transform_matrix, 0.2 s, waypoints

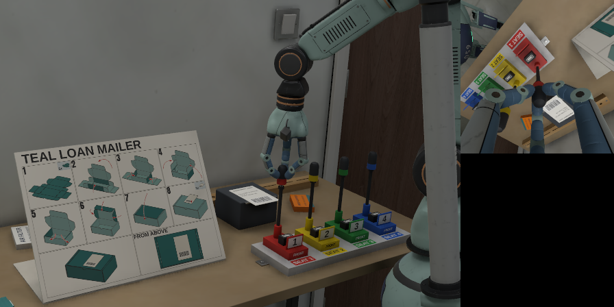R 296 57 198, 2 -1 -100, 99 -13 2, 15, tips 0 -12 145, 15 8 145, -15 9 145. Base. Camera -335 1405 702, 47 -83 -30, -86 -51 5
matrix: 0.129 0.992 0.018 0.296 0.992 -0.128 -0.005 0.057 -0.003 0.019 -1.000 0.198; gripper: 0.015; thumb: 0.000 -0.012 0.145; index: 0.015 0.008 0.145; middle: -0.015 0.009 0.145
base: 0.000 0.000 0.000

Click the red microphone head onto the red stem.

matrix: 0.129 0.991 0.018 0.296 0.992 -0.129 -0.005 0.057 -0.003 0.018 -1.000 0.189; gripper: 0.000; thumb: 0.000 0.006 0.133; index: -0.012 -0.005 0.127; middle: 0.012 -0.004 0.126
